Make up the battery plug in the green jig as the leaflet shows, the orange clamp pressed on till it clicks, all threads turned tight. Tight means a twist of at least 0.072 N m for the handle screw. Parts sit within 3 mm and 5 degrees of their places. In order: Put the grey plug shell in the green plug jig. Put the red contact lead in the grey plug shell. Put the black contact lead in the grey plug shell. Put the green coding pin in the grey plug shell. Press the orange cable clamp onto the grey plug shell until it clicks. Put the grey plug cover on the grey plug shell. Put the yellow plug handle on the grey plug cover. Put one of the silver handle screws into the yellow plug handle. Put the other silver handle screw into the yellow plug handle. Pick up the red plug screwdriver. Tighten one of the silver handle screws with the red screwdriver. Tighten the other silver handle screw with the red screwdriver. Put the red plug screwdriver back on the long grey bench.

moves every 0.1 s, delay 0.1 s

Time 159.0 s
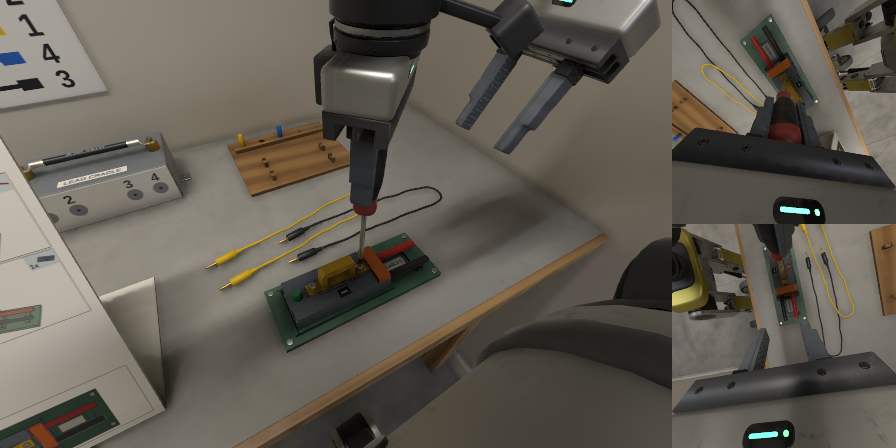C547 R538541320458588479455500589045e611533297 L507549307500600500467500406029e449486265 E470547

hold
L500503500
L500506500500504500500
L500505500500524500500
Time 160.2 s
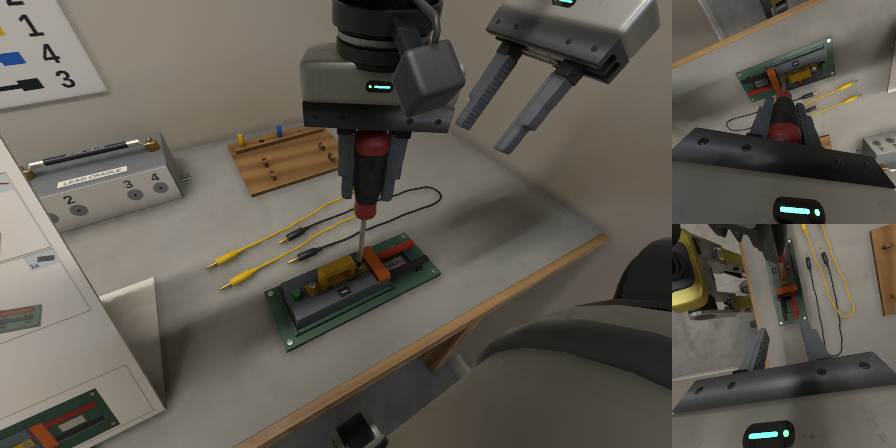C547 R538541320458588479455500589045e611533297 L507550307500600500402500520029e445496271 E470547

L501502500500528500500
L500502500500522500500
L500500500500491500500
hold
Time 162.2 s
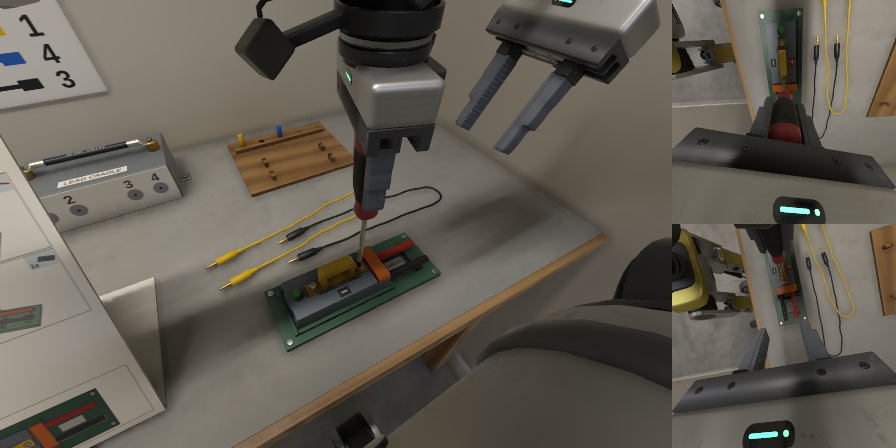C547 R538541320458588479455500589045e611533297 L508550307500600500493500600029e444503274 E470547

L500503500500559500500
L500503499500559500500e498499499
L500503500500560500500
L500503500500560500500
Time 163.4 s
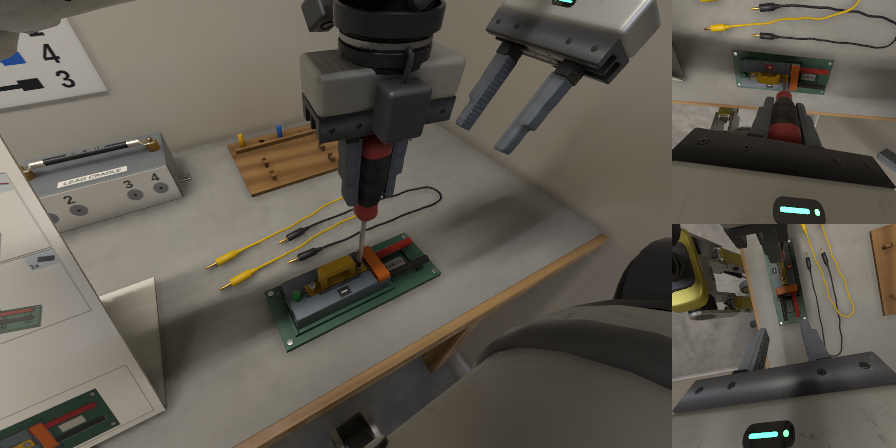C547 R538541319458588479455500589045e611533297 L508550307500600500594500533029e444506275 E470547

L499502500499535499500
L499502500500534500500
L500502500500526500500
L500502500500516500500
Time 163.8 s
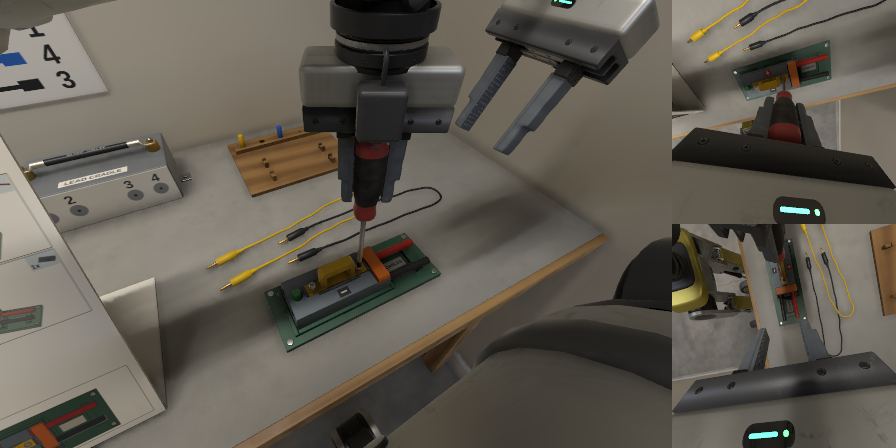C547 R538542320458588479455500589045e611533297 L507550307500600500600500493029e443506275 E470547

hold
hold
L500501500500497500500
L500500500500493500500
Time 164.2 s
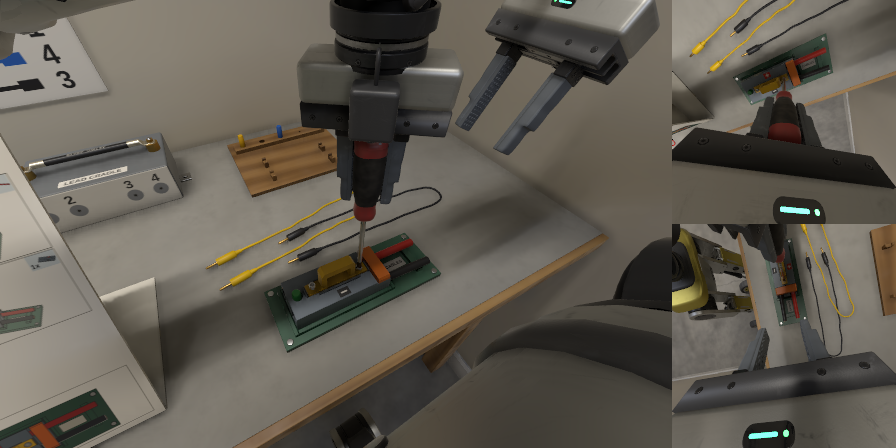C547 R538542320458588479455500589045e611533297 L507550307500600500599500485029e443506275 E470547

L500499500
L500497500500498500500
L500493500e501493497
L500492500e502490496
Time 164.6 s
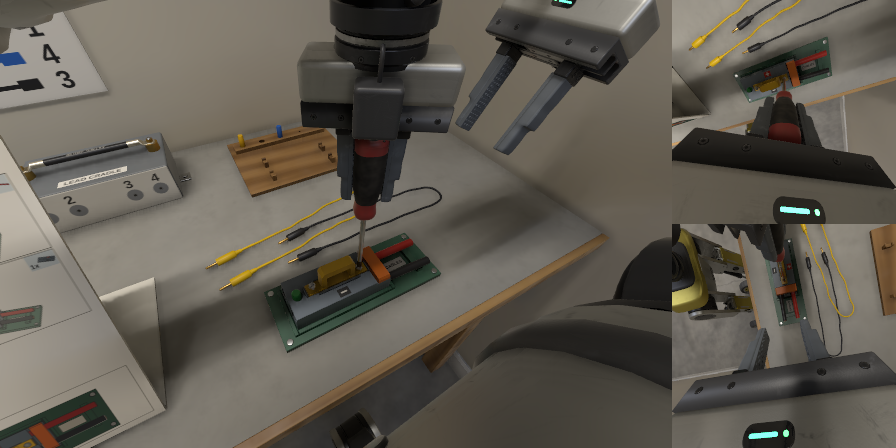C547 R538541319458588479455500589045e611533297 L507550307500600500600500491029e443506275 E470547

L500494500e501493497
L500498500
hold
hold
L500487500500499500500e502490496
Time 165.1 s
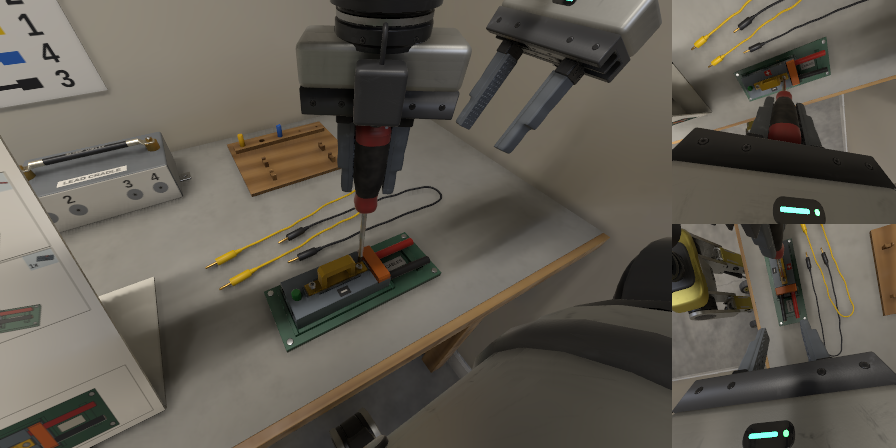C547 R538541319458588479455500589045e611532297 L507547307500600500600500491029e444503274 E470547

L499475500500495500500e505478491
L498480499500481500500e502480491
L496492498500467500500e498487493
L495498498500460500500
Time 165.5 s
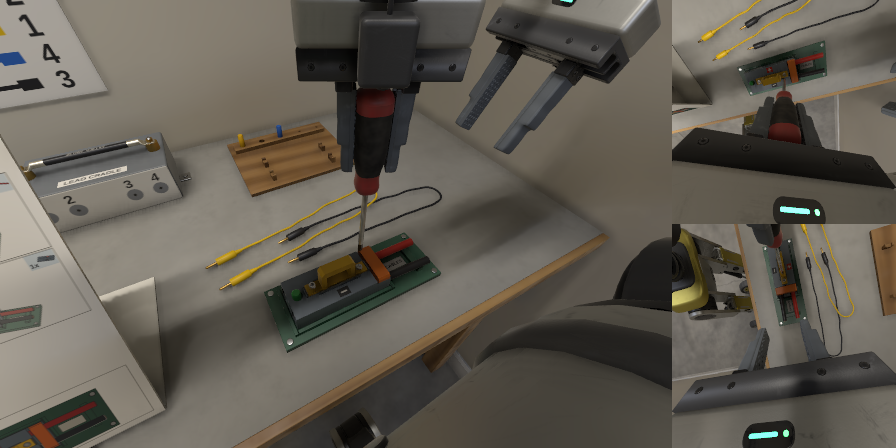C547 R538541320458588479455500589045e611533297 L507541307500600500600500504029e445497271 E470547

L495499497500457500500
L495500497500457500500
L495500498500457500500
L495500498499456500500
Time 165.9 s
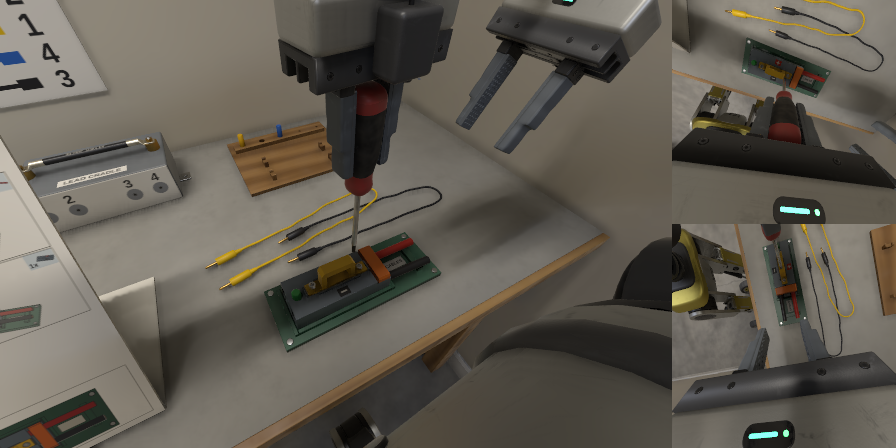C547 R538541319458588479455500589045e611532297 L505540305500600500579500562029e443492269 E470547

L495500497499456500500e498487492
L495500497500456500500e497488492
L495499497500456501500e496492494
L495500497500457501500e498492494
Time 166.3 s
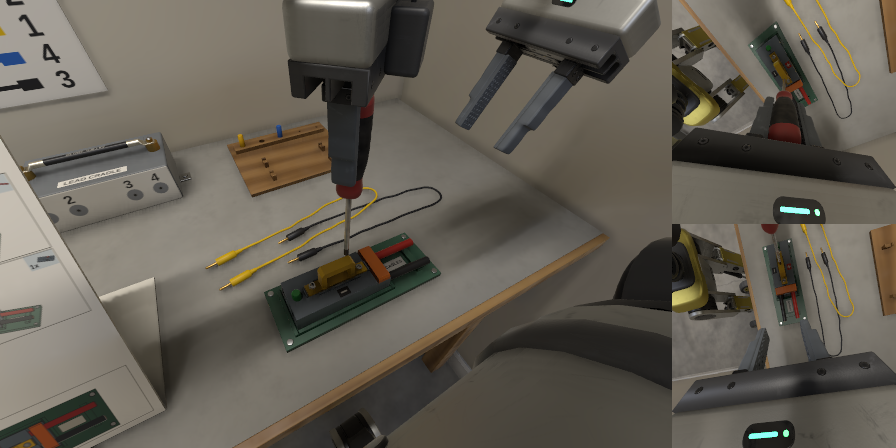C547 R538541320458588479455500589045e611533297 L502540304501600500524500597029e442488265 E470547

L495500498500457500500e499489491
L495500498500456500500
L495499497500456500500
L495499497500456500500
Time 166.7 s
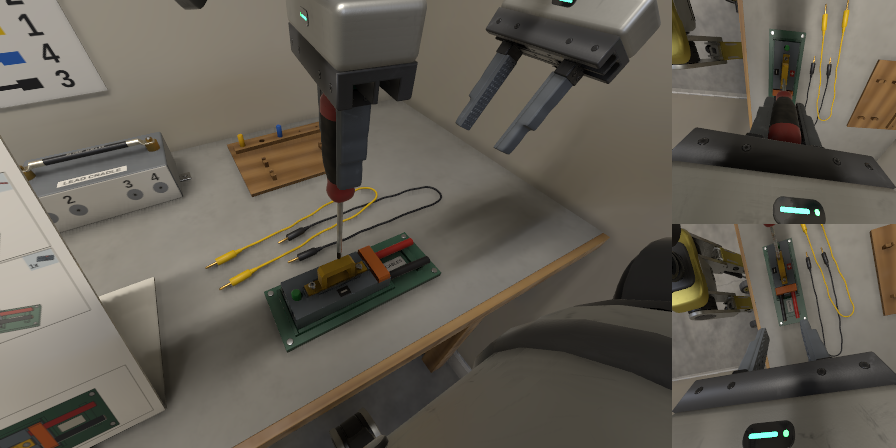C547 R538541319458588479455500589045e611533297 L500540303500600500460501591029e441484262 E470547

L495500497500456500500
L495500498500457500500
L495500498500457501500e506486488
L495500497499456501500e507486487
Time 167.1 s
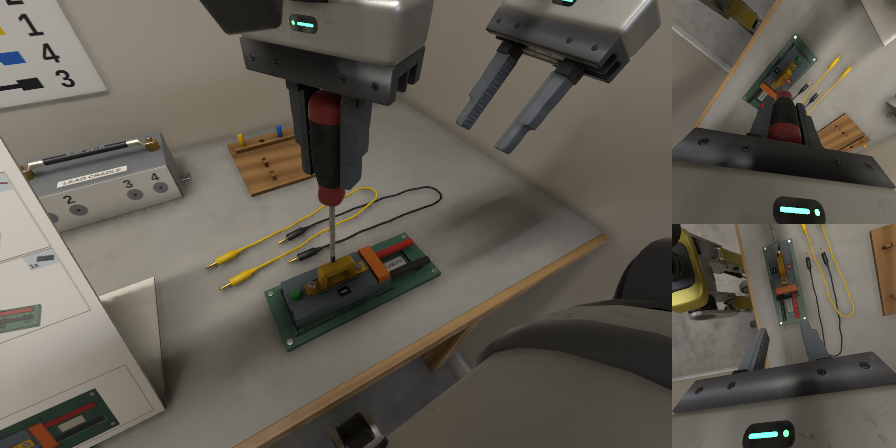C547 R538541319458588479455500589045e611533297 L498540302501600500412501548029e441479258 E470547

L495500497500456500500e507487487
L495499498500457500500e507488486
L495499497500457500500
L495500497500456501500
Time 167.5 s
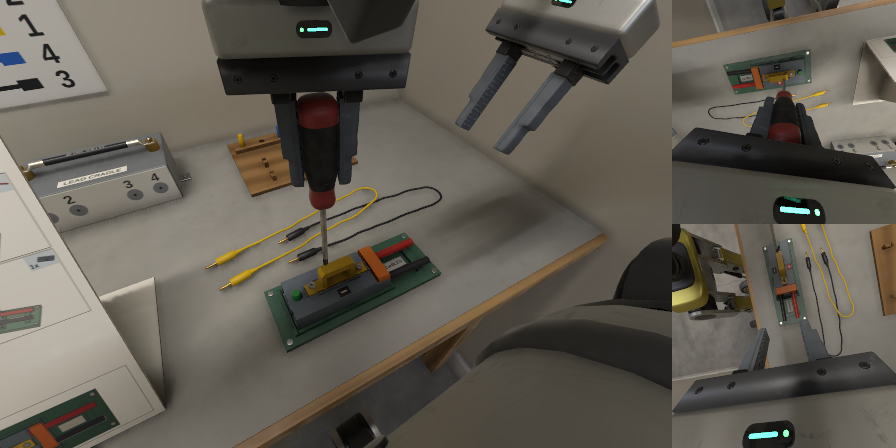C547 R538541319458588479455500589045e611533297 L496540301500600500401500484029e444473252 E470547

L495500498500456501500
L495500498500457500500e503494492
L494499497500457500500e498497495
L494499497500457500500e495498497
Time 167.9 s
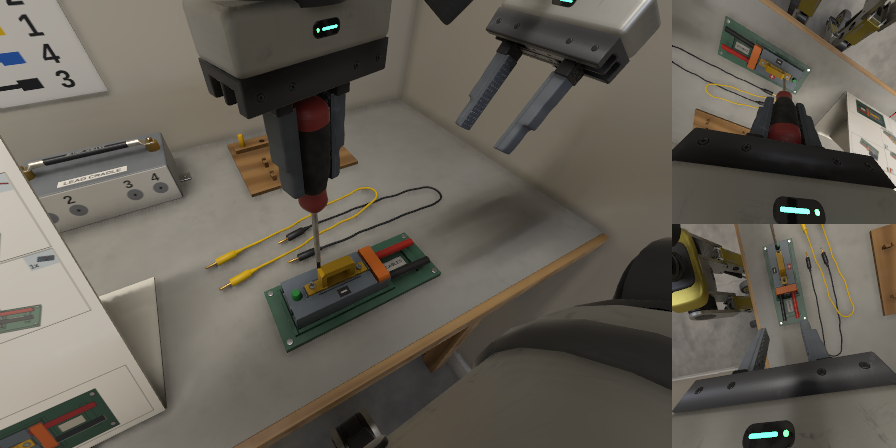C547 R538541320458588479455500589045e611533297 L494540300500600500432500427029e447469247 E470547

L496502498500460500500e498498497
L497510498500471500500e499501501
L498518499499483500500e497504506
L499516500499492500500e497504507
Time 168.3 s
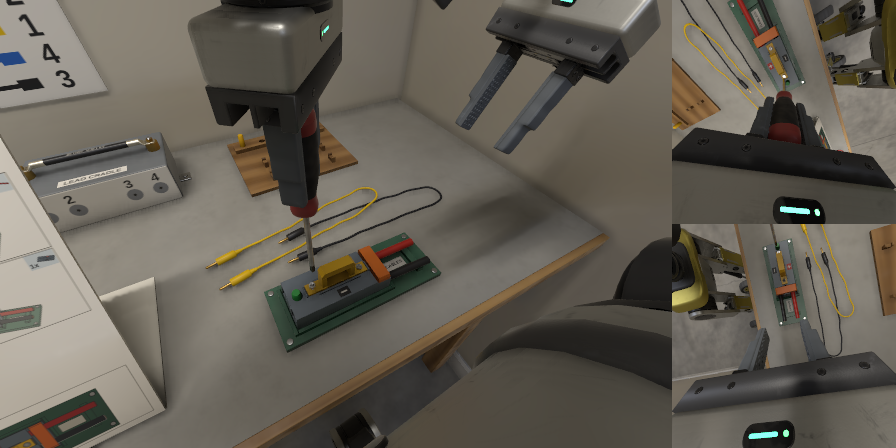C547 R538541320458588479455500589045e611533297 L492542299500600500481500402029e446468246 E470547

L500509500500498500500e499502504
hold
L500501500
hold
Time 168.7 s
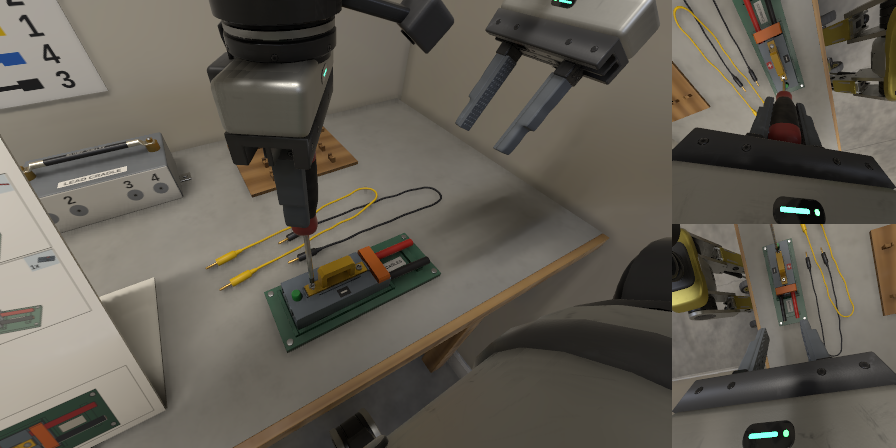C547 R538541320458588479455500589045e611533297 L492547299500600500488500401029e446470248 E470547

hold
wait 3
L500502500500478500500
L500505500500461500500
L500505500500471500500
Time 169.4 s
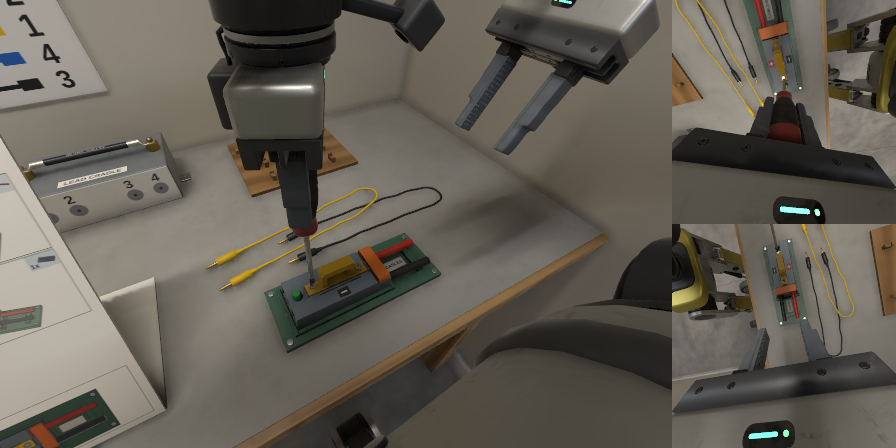C547 R538542319458588479455500589045e611533297 L492548299500600500510500400029e447469247 E470547

L499505500
L499505500500498500500
L500504499500500500500
hold
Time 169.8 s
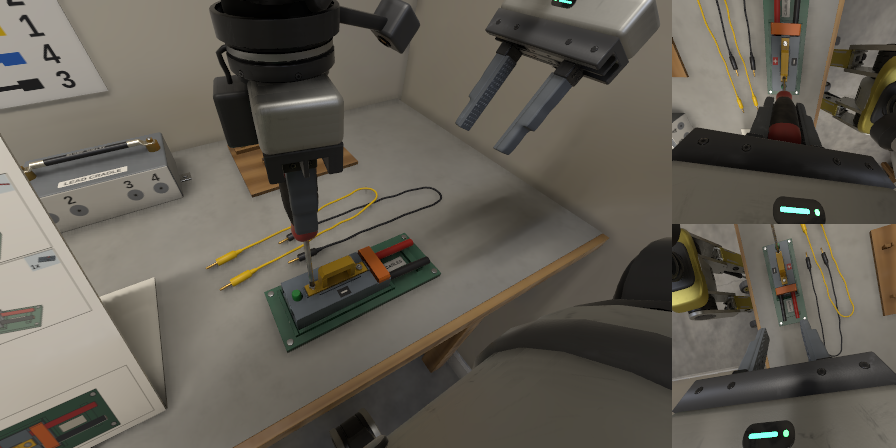C547 R538541320458588479455500589045e611533297 L491549299500600500527500404029e450468246 E470547

L500504500
hold
hold
L500504500500524500500
L500503500500548500500
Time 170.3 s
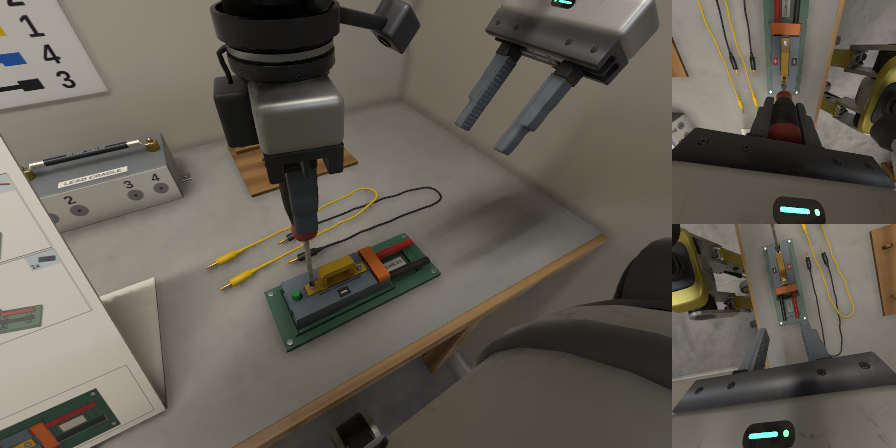C547 R538542320458588479455500589045e611533297 L491549299500600500523500403029e450468246 E470547

L500503500500557500500
L500503500499557500500
L500503500499557500500
L500503500499557499500
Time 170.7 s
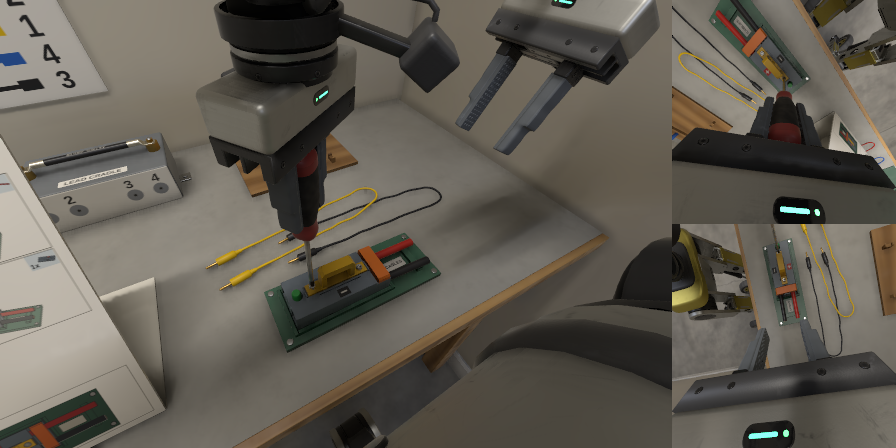C547 R538542320458588479455500589045e611533297 L492549299499600500444500417029e442473251 E470547

L500503500499558499500
L501503500499558499500
L501503500499557500500e489517512
L501503501499557499500
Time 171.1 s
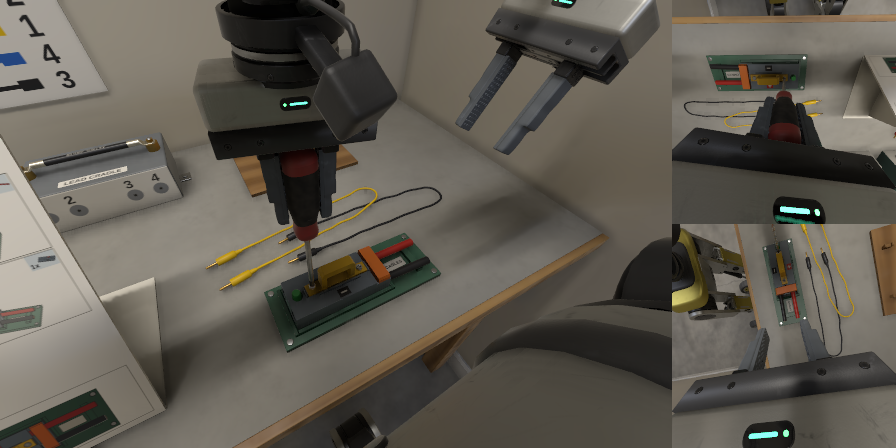C547 R538541320458588479455500589045e611533297 L492549299499600500401499487029e435480258 E470547

L501503501499557499500
L500503501500558499500
L500503500500558499500
L499503500500557499500e491516509
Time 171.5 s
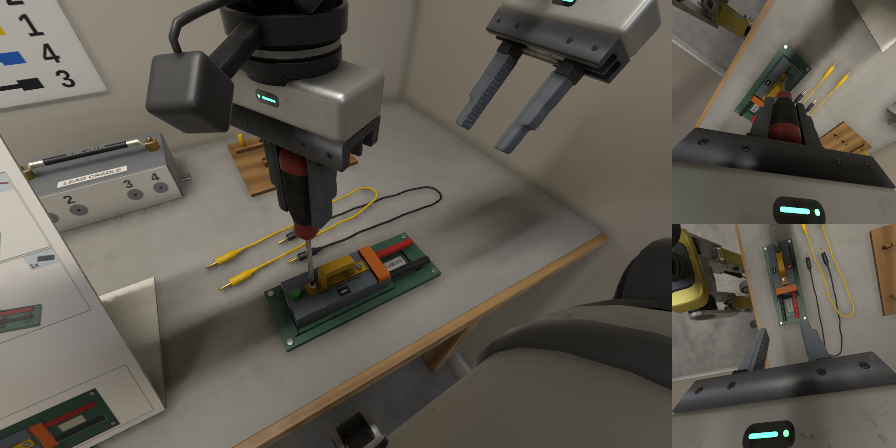C547 R538541320458588479455500589045e611533297 L492549299499600500425499566029e431487262 E470547

L499503500500557499500
L499503499500557499500
L500503499500558500500
L500503499500558500500
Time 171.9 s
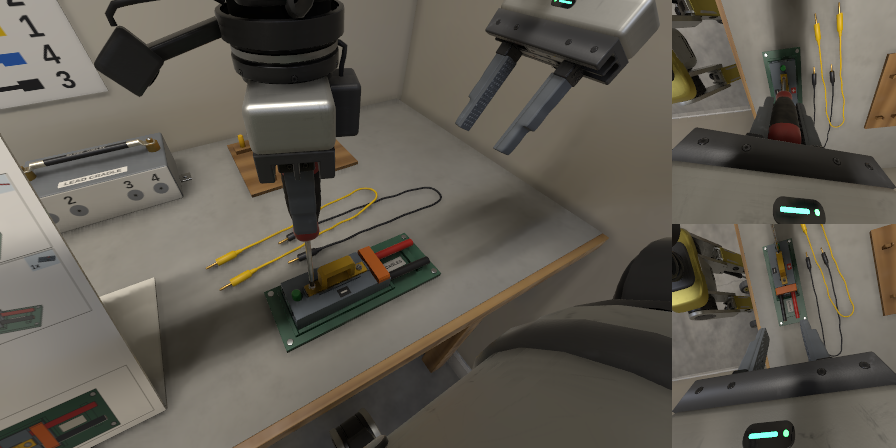C547 R538542320458588479455500589045e611533297 L492550299500600500499500600029e428494266 E470547

L500503499499557500500
L500503499499557500500e498514506
L500503499499558500500
L500503499499558500500
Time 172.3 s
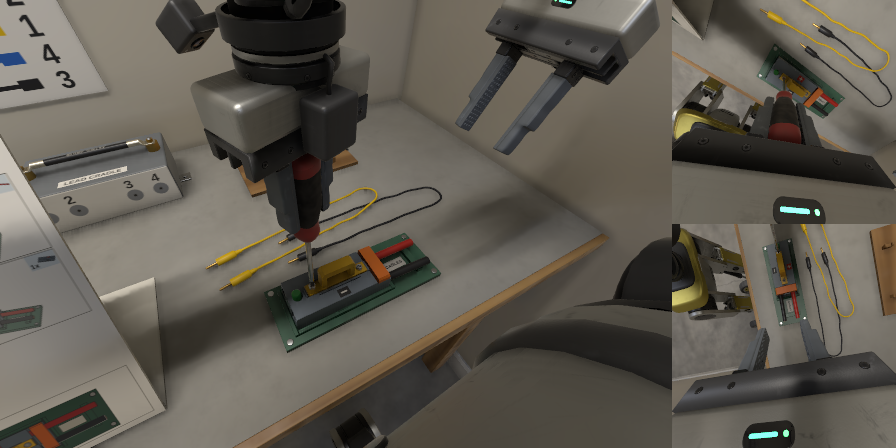C547 R538542320458588479455500589045e611533297 L492550299500600500574500567029e427500269 E470547

L500503500499558500500
L499503500499554499500
L499503500499534499500
hold
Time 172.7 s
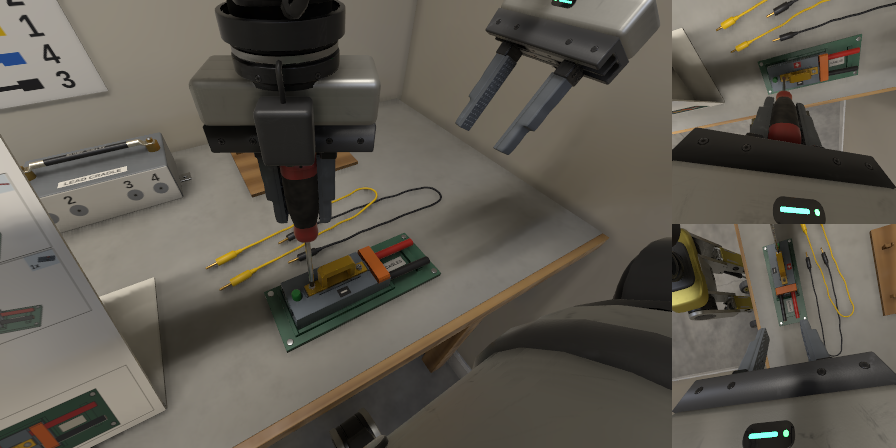C547 R538541320458588479455500589045e611533297 L492550299500600500600500495029e426506271 E470547

hold
hold
L500499500500497500500
L500496500500491500500
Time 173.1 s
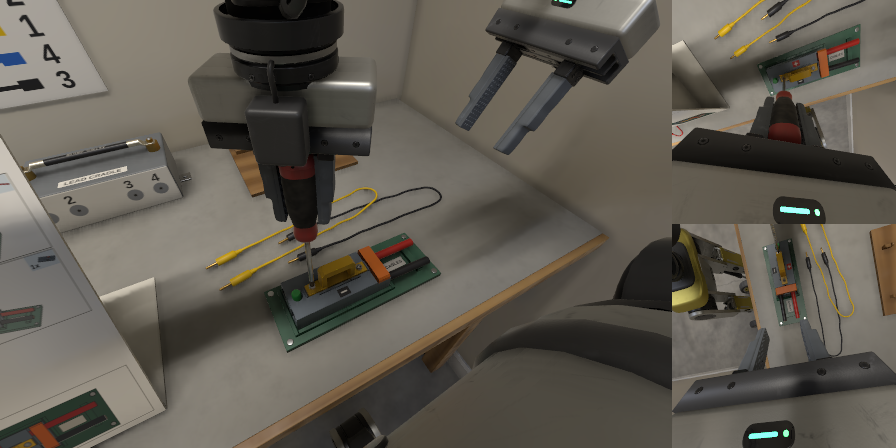C547 R538541320458588479455500589045e611533297 L492550299500600500600500491029e426507271 E470547

L500495500500472500500e501489496
L500497500500453500500e500486494
L500499500500444500500
L501499501500442500500
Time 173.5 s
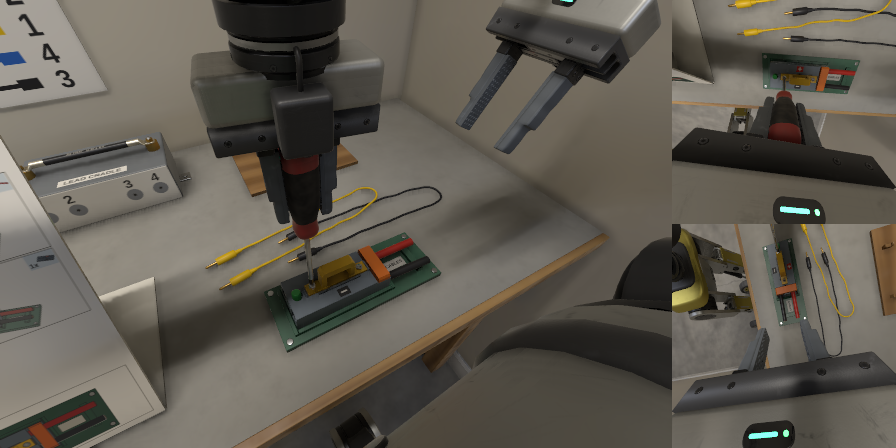C547 R538541319458588479455500589045e611532297 L492548298500600500591500541029e427503270 E470547

L501500501500442500500
L501500500500442500500
L499500501500442500500e502483492
L499500501500442500500
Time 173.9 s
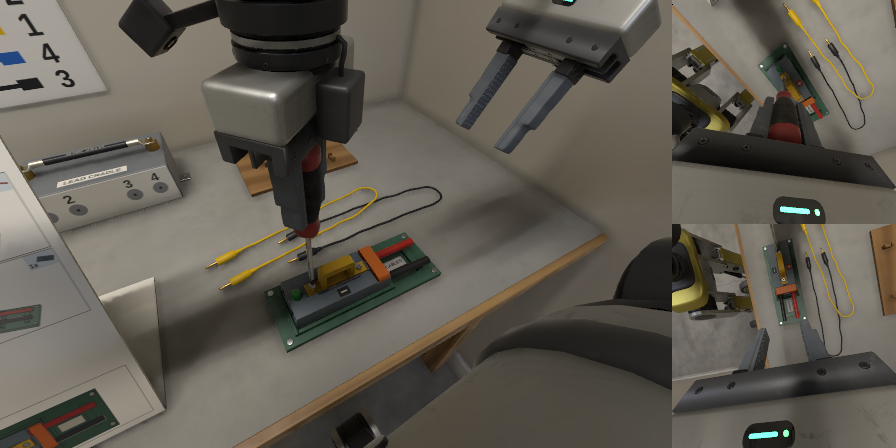C547 R538541319458588479455500589045e611533297 L492548299500600500527500596029e428497268 E470547

L500499501500443500500
L500500501500443500500
L500500500500442500500
L500500500500442500500e508481489
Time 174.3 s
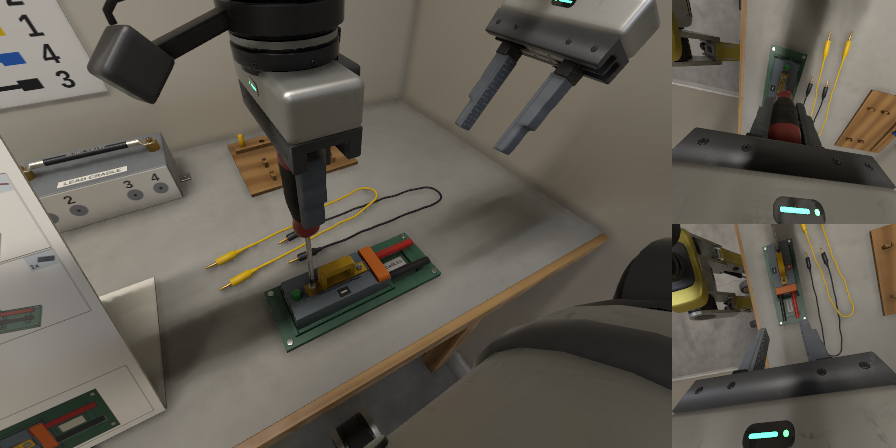C547 R538541320458588479455500589045e611533297 L492548299500600499445501583029e429491264 E470547

L499499500500442501500
L499499500500442501500
L499500500500443500500
L500500500500443500500
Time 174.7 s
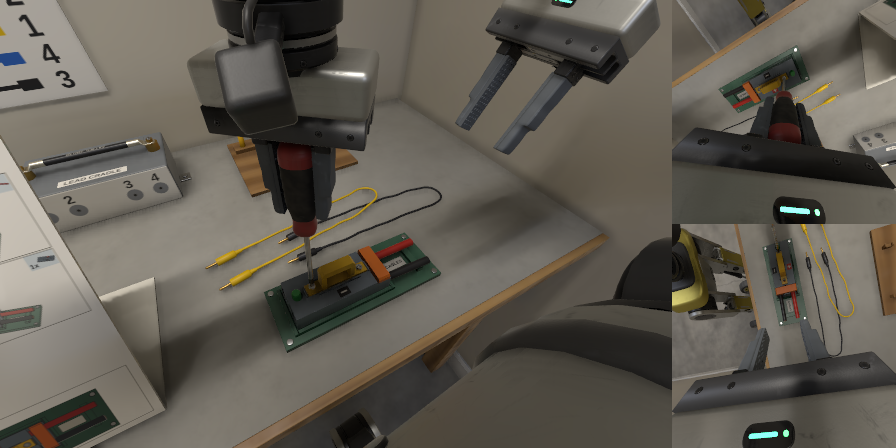C547 R538541319458588479455500589045e611533297 L492548299500600500401500511029e433483259 E470547

L500500500500442500500
L500499500500442500500e516482485
L499500499500442501500
L499500499500443501500
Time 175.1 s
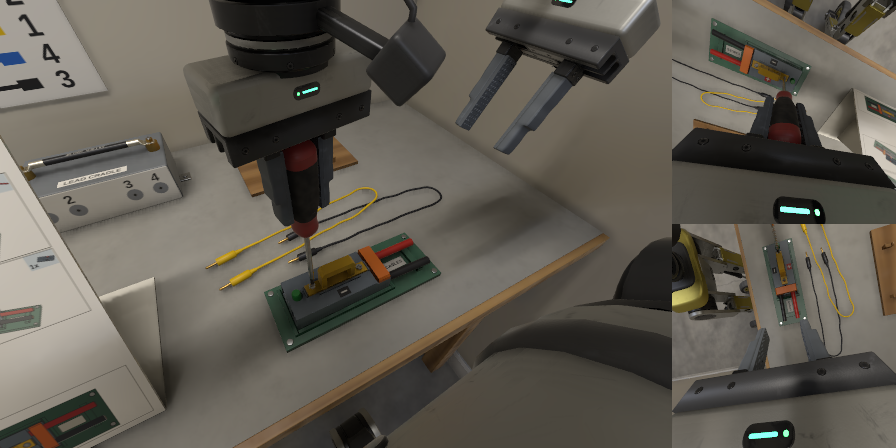C547 R538541319458588479455500589045e611533297 L492548299500600500428500431029e438476254 E470547

L500500499500443500500
L500500499500446500500
L500503500500466500500
L500506500500492500500
